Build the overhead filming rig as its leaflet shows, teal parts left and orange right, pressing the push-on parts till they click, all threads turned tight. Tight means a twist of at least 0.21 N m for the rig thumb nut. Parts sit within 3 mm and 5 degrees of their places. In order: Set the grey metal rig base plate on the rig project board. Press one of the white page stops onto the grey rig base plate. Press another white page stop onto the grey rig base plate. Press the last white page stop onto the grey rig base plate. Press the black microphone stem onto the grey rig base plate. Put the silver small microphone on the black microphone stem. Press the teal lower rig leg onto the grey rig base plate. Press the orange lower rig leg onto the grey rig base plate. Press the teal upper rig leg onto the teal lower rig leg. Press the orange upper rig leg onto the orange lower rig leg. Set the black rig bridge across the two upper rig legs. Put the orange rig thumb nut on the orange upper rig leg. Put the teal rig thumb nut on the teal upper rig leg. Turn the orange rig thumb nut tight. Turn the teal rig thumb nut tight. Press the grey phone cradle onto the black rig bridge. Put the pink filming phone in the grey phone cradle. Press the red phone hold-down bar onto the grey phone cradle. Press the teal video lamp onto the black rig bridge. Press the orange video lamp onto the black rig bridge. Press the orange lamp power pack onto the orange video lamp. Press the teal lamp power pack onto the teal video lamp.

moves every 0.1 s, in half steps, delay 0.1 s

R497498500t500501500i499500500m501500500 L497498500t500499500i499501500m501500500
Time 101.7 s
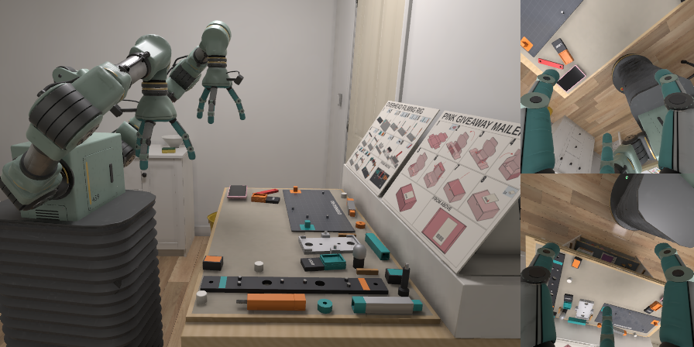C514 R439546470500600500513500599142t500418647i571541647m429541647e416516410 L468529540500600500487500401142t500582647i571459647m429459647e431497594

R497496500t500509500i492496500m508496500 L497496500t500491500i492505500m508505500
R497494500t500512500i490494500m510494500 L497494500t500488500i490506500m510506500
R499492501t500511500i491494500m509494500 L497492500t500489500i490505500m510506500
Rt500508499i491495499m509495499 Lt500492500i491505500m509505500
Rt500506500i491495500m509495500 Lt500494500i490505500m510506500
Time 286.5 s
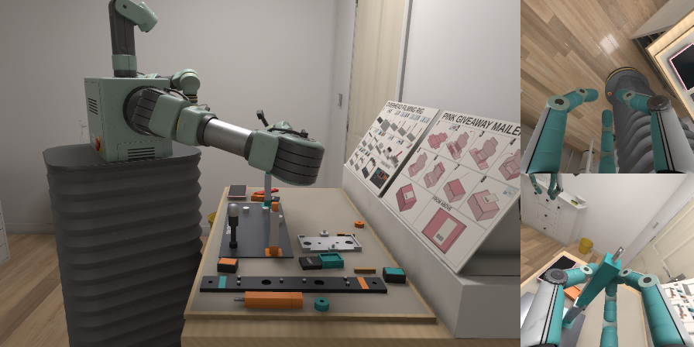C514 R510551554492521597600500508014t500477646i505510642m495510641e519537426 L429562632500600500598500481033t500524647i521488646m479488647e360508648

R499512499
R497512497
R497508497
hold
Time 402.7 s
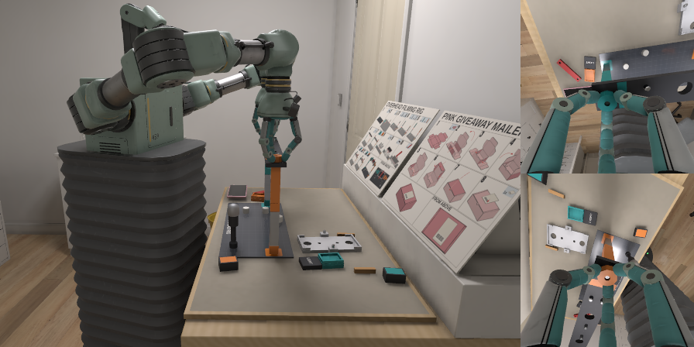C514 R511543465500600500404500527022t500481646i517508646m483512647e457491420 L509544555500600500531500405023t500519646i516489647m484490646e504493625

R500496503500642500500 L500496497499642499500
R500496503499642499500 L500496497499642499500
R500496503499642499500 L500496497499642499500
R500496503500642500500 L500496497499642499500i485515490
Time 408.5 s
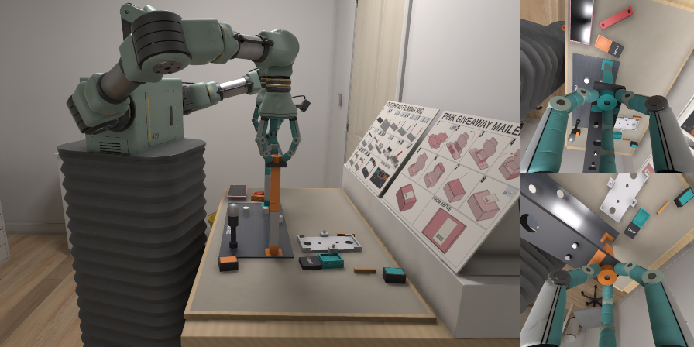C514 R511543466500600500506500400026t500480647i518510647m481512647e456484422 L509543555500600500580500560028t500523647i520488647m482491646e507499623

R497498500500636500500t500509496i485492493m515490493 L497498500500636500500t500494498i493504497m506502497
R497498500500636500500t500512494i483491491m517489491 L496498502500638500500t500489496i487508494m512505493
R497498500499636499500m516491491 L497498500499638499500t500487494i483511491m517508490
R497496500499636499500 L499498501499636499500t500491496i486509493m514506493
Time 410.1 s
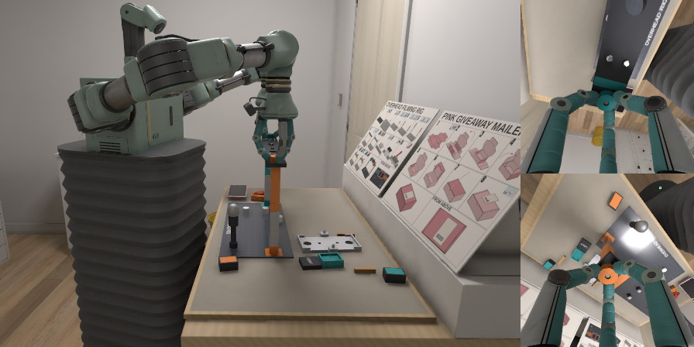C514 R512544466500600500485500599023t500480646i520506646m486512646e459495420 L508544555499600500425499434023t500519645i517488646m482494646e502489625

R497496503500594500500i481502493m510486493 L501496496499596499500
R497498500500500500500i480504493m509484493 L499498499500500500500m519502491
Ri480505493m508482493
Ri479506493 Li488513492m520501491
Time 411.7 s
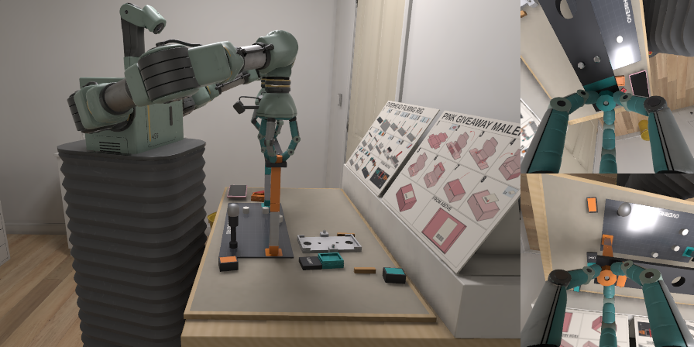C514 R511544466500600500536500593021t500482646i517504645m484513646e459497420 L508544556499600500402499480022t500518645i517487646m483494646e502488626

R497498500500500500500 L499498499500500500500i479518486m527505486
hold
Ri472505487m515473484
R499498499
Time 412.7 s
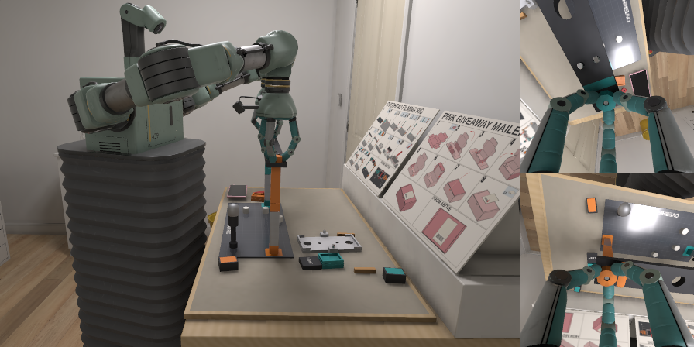C514 R511544466500600500535500594021t500482646i516505645m484512646e459497420 L508544556499600500402499481022t500518645i517487646m483494646e502488626

L499498499500522500500
R499498499500502500500 L499498499500524500500
L497498500500526500500
L496498499500526500500t499485493i480519486m527503486
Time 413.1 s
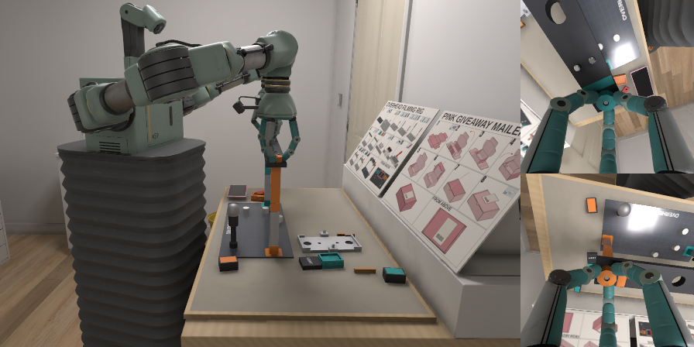C514 R511544466500600500535500594021t500482646i516505645m484512646e459497420 L508544556499600500400499491022t500518645i517487646m483494646e502487626

L496498499500526500500
L497498497500526500500
L497498497500526500500
L497498497500526500500t499485492i480520485m528502486
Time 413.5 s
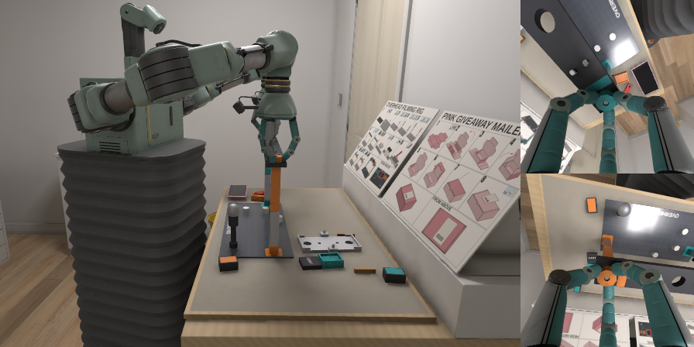C514 R511544466499600500535500594021t500482646i516505645m484512646e459497419 L508544556499600500400499505022t500518645i517487646m483494646e501487626

L496498499500522500500
L496498499500518500500
L496498499500514500500
L497498497500512500500t499485493i481521486m529501486
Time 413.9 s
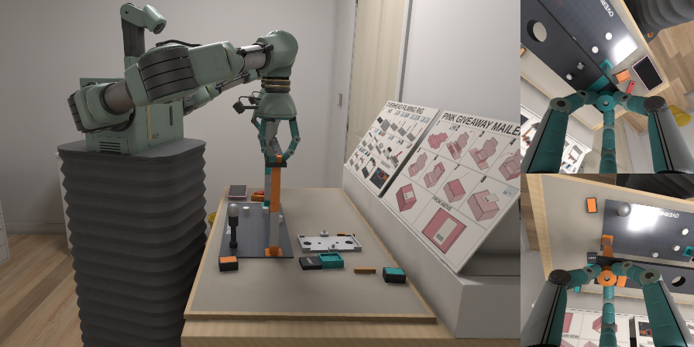C514 R511544466500600500535500594021t500482646i516505645m484512646e459497419 L508544556499600500401499517023t500518645i516486646m483493646e501487626

L497498497500510500500
L497498497500510500500
L496498499500510500500t499485492i482522485m529501485
L496498499500510500500t499485492
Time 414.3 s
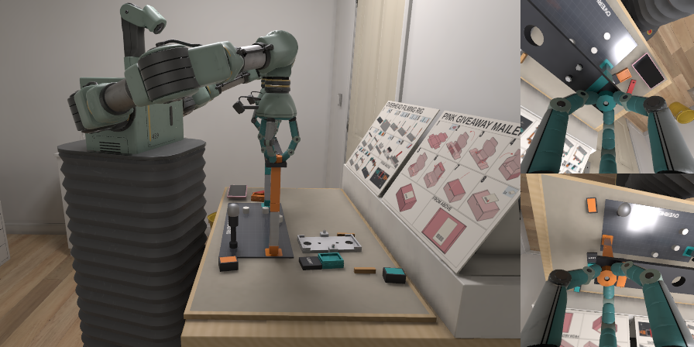C514 R511544466500600500535500594021t500482646i516505645m484512646e459497419 L508544556499600500402499522023t500518645i516486646m483493646e501487626

L496498499499510499500t499485492i482523485
L496498499499510499500t499485492
Rt501517491i473505488m516472484 L496498499500512500500t499485492
R497498500500500500500 L497498500500498500500t499485493
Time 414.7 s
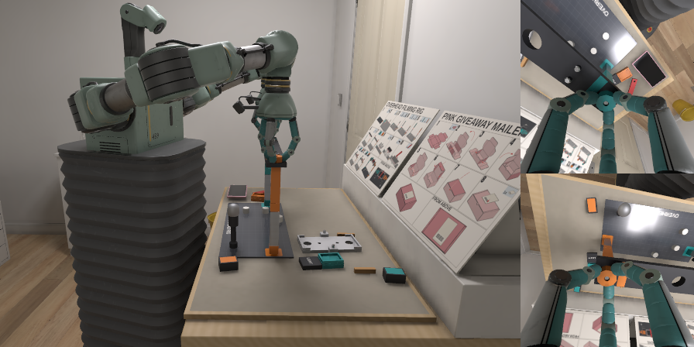C514 R511544466499600500535500594021t500482646i516505645m484512646e459497419 L508544556500600500403500526023t500518645i516486646m483493646e501487626

Lt499485493m529501485
Lt498485493
Lt498485492i482523485m530501484
Lt498485492
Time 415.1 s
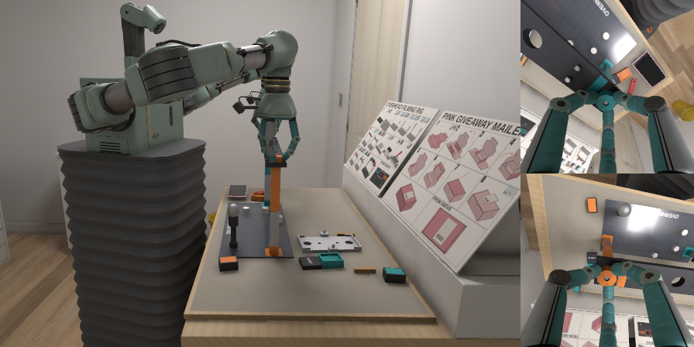C514 R511544466500600500534500594021t500482645i516506645m483512646e459497419 L508544556500600500403500524023t500518645i517487646m483492646e501487626

Rt500510495i486499494m513487492 Lt499492496i488512493m517502493
Rt500501500i498500500m501498500 Lt500499500i499501500m502501500
Rt500499500i501501500m499500500 Lt500501500i501499500m499500500
Rt500497500i501502500m497500500 Lt500503500i502499500m498498500
Rt500497500i502503500m496500500 Lt500504500i503499500m498497500
Rt500493500i506507500m493502500 L499498499t500506500i505499500m495495500
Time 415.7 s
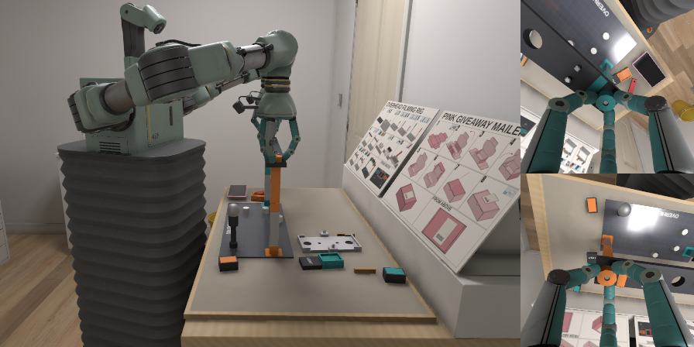C514 R511544466500600500535500594026t500480646i519505646m482514647e459497419 L508544556500600500403500525027t500520645i518485646m481493646e501487626

Rt500485500i515513500m484506500 Lt500505501i506500500m494494500
Rt500477500i520515500m474512499 Lt500504501m494493500
Rt500473501i523515501m466517498 Li502502500m497496500
Rt500473500i524515500m474514499 Lt500502500m500499500
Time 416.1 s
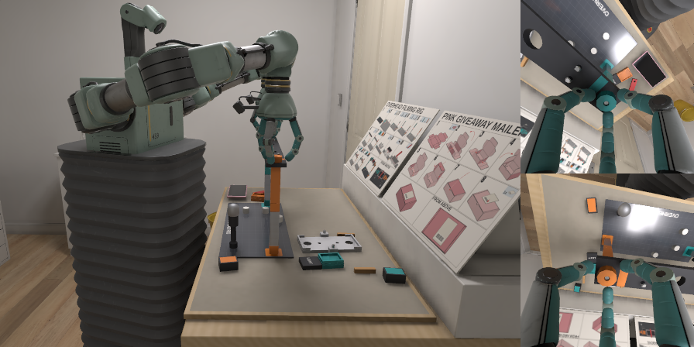C514 R511544466499600500535500594055t500465646i531516646m468519647e459497419 L508544556499600500403500525039t500526646i523484646m476487646e501487626

Rt500474500i529518499m479512500 Lt500501500
Rt500474500i526516499m482511501
Rt500481500i519511499m486509500
Rt500489500i509505500m492505500
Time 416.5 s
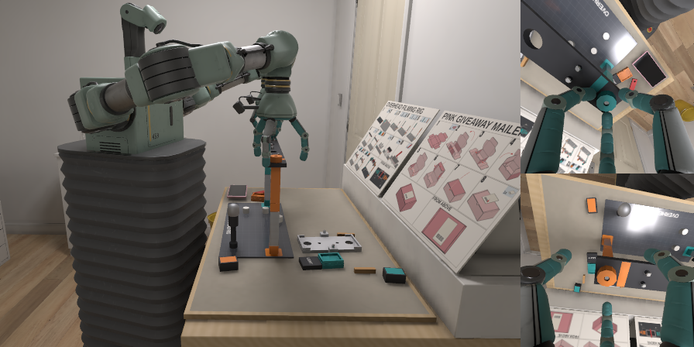C514 R511544466499600500535500594126t500430647i562536647m437536646e459497419 L508544556499600500403500525040t500528646i524486646m475486646e501487626

Rt500494499
Rt500498500
Rt500499500
hold
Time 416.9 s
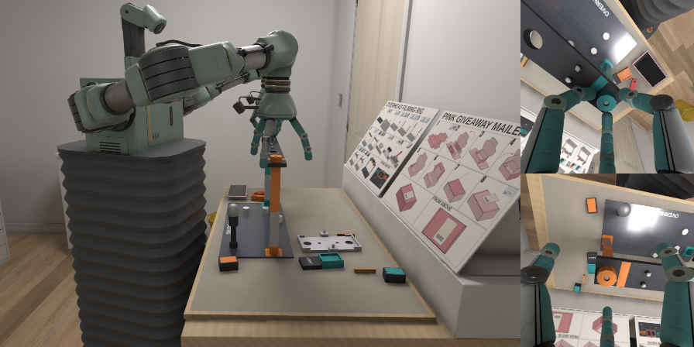C514 R511544466499600500535501594142t500418647i571541646m429541646e459497419 L508544556499600500403500525040t500528646i524486646m476486646e501487626

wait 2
R497494500 L497492500
R497488500 L497484500
R497478500 L498472509500496500500
R497466500 L498458523500488500500
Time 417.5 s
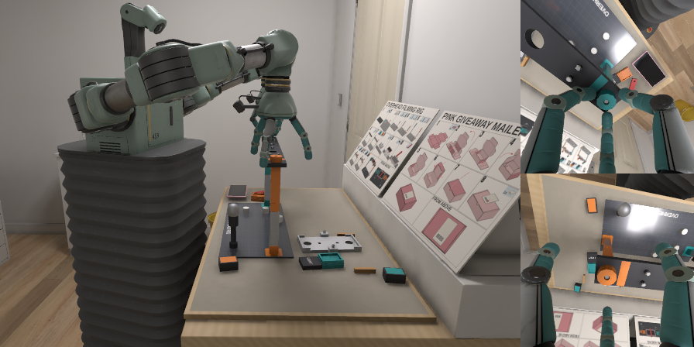C514 R511543466499600500535500594142t500418647i571541647m429541646e459497420 L509543556499600500403500525040t500528646i524486646m476486646e501486626

R497460500 L501452550500476500500
R497462500 L503456582500460500500
R496472502 L506466612500446500500
L507474631500436500500
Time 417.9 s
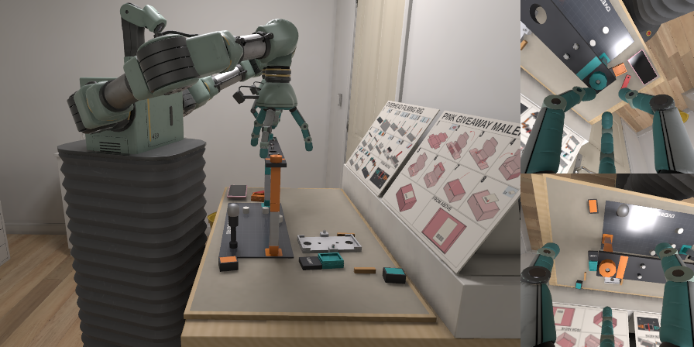C514 R511537465499600500535500594142t500418647i571541647m429541646e459493421 L509536564500600500401500510040t500528646i524486646m476486646e496484632

L507480640501434501500
L507482637503434500500
L505484619503442500500
L504486590503454500500
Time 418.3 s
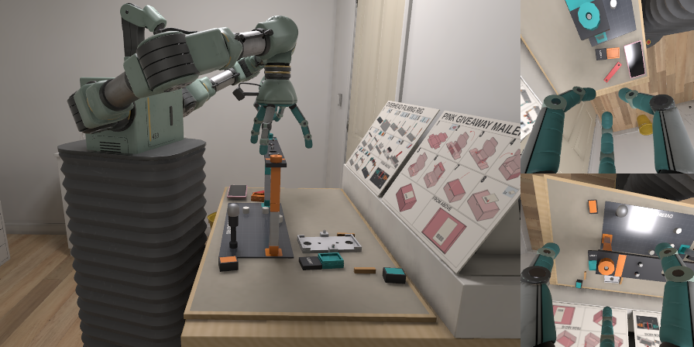C514 R511536466499600500535501594142t500418647i571541647m429541646e459492421 L511533587499600499404499473040t500528646i524486646m476486646e485489648

R497498497 L501490558503470500500
L500494530501484499500
hold
hold
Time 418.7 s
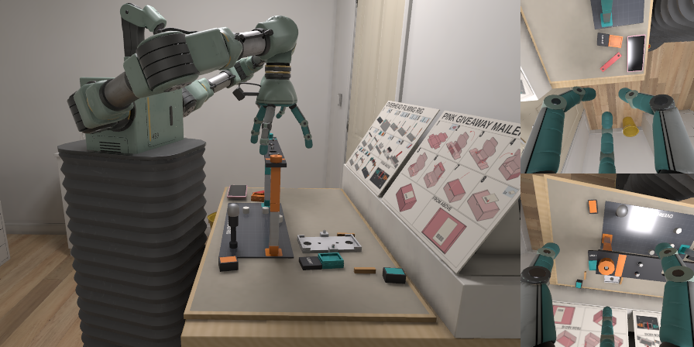C514 R511536466499600500535501594142t500418647i571541647m429541646e459492421 L512532597500600500410500457040t500528646i524486646m476486646e478492655

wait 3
L496496499
hold
hold
L497496497 B500498504
B502490516
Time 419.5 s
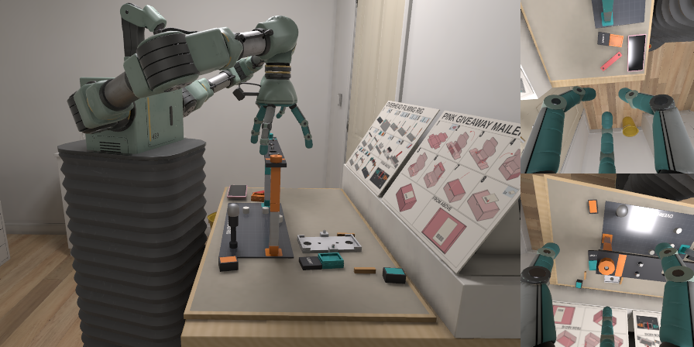C514 R511536466499600500535501594142t500418647i571541647m429541646e459492421 L512532597500600500410500457040t500528646i524486646m476486646e478492656

L496496496 B504480533
B506470548
B507463558
B508461563
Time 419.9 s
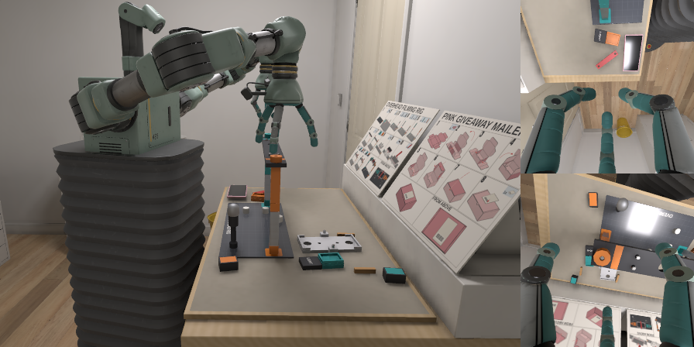C514 R516536469499600499527501596142t500418647i571541647m429541646e468492418 L505532600500600500414500449040t500528646i524486646m476486646e466492654

B507463560
B506469551
B504478536
B503489519
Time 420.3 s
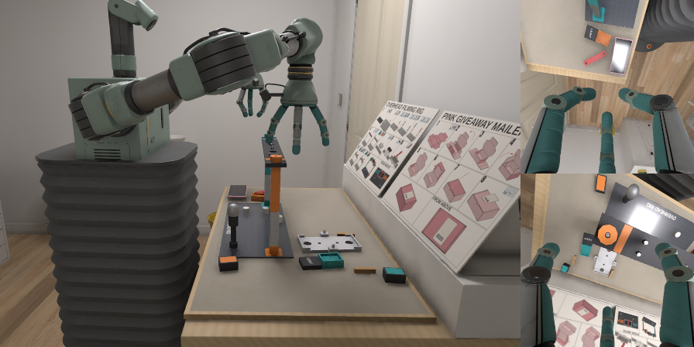C514 R525537472499600500510500600142t500418647i571541647m429541646e487492416 L492531599500600500424500435040t500528646i524486646m476486646e443492648

hold
hold
hold
hold
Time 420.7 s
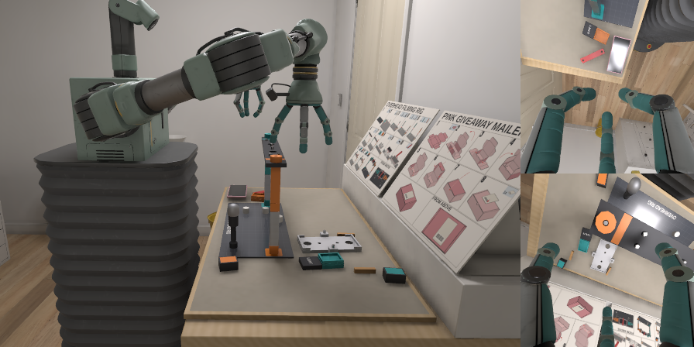C514 R527536475499600499506501600142t500418647i571541647m429541646e490492416 L490532600500600500426500432040t500528646i524486646m476486646e439492646

hold
hold
hold
hold
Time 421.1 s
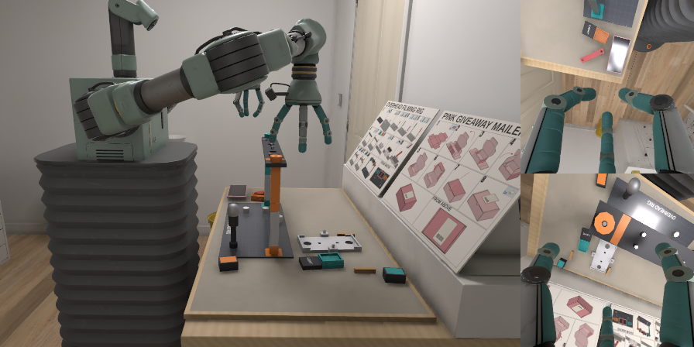C514 R527536474500600500506500600142t500418647i571541647m429541646e490492416 L489531600500600500426500432040t500528646i524486646m476486646e440492646

hold
hold
hold
hold
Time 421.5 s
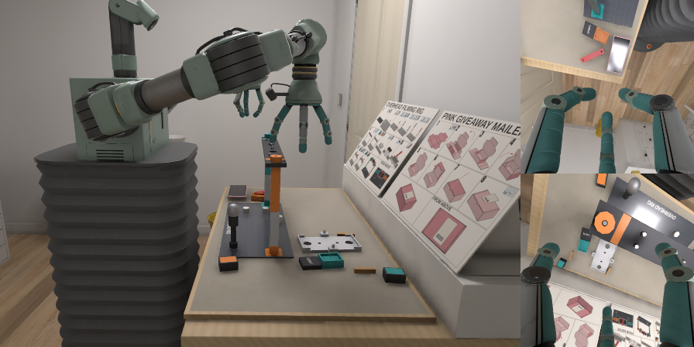C514 R527536475499600499506501600142t500418647i571541647m429541646e490492416 L489532600500600500426500432040t500528646i524486646m476486646e440492646

R508498500500492500500
R523498505500484500500
R547498511500466500500
R567500516500452500500
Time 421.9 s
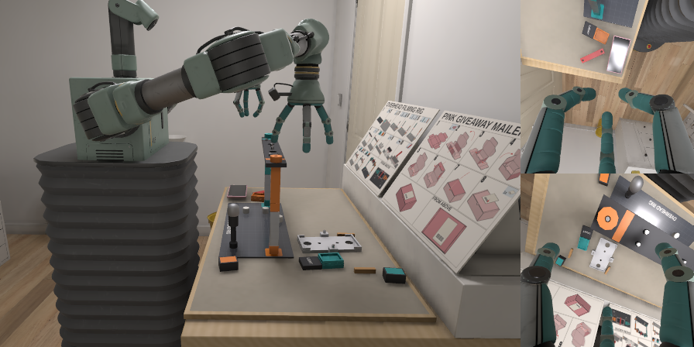C514 R529536475499600499501501600142t500418647i571541647m429541646e491492417 L489532600500600500426500432040t500528646i524486646m476486646e440492646

R577510520500440500500
R576524518501432499500
R560548515501428499500
R543570510501426499500
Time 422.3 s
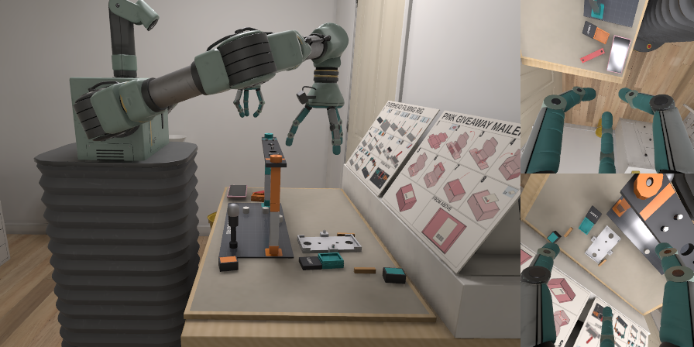C514 R542539478499600499468500595142t500418647i571541647m429541646e494491426 L489532600500600500426500432040t500528646i524486646m476486646e440492646

R527590503501426499500
R518600501501426499500
R514606502501426499500
R513606504500426500500
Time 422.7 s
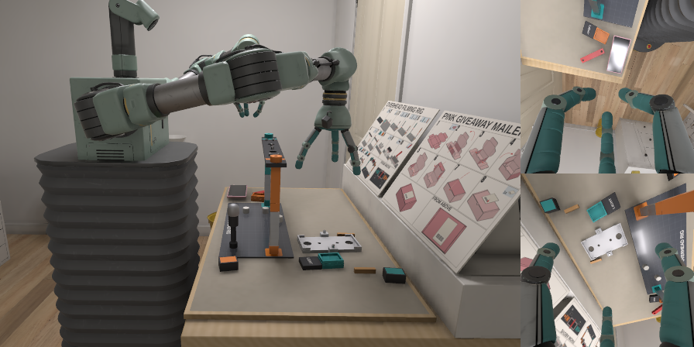C514 R547553479499600500432500573142t500418647i571541647m429541646e497498429 L489532600500600500426500432040t500528646i524486646m476486646e440492646

R513608504500426500500
R511608502500428500500
R511608502501428499500
R511606500501430499500
